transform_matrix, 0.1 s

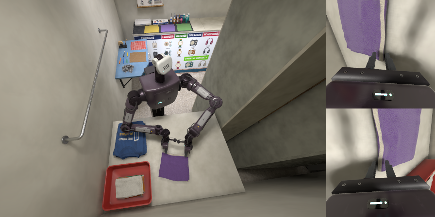R 453 -124 39, 50 -18 -85, 72 -46 52, 26. L 552 31 38, 44 -29 -85, -71 46 -53, 26. Base. Camera 671 -229 1212, -48 19 -85, 40 92 -2
right matrix: 0.480 0.720 0.502 0.453 0.872 -0.456 -0.180 -0.124 0.099 0.524 -0.846 0.039; gripper: 0.026
left matrix: -0.542 -0.715 0.442 0.552 -0.840 0.461 -0.285 0.031 0.000 -0.526 -0.850 0.038; gripper: 0.026
base: 0.000 0.000 0.000

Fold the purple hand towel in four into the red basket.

right matrix: 0.447 0.765 0.463 0.454 0.888 -0.442 -0.126 -0.126 0.109 0.468 -0.877 0.053; gripper: 0.054
left matrix: -0.505 -0.764 0.403 0.547 -0.863 0.445 -0.238 0.034 0.003 -0.468 -0.884 0.053; gripper: 0.054
